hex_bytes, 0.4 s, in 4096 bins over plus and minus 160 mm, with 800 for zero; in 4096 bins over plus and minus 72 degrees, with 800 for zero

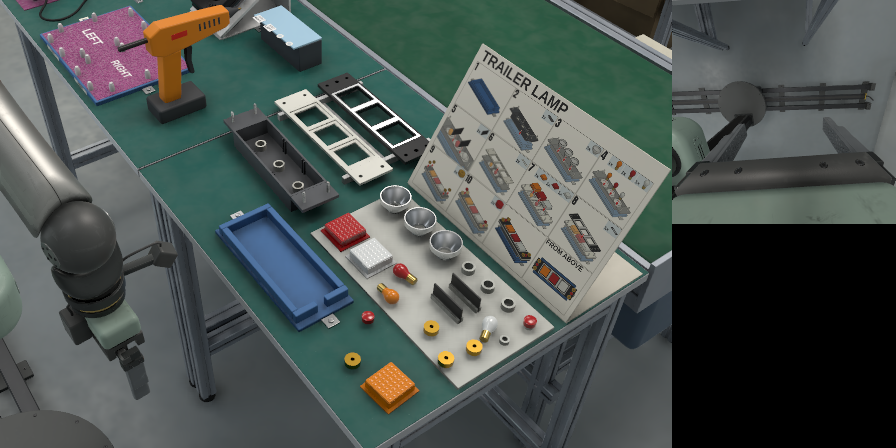R -270 862 631, 0 100 4, 61 3 -79, 110. Base. Camera 1089, 1 70 71, 100 -1 0

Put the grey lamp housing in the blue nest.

C1B6888A08B88C46D4000800800800
